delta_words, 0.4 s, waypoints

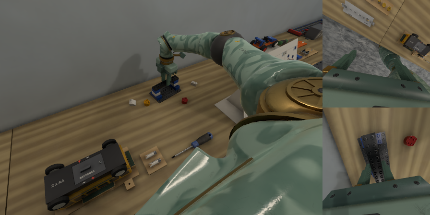R 24 521 622, 0 100 0, 61 0 -79, 31. L -489 176 -118, 0 100 1, 71 0 71, 110. Base. Head -45 50. Camera 602, 0 76 64, 100 0 0

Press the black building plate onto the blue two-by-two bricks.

R up 4 tipaway 0 close 31 L away 3 tipaway 0 B500500500
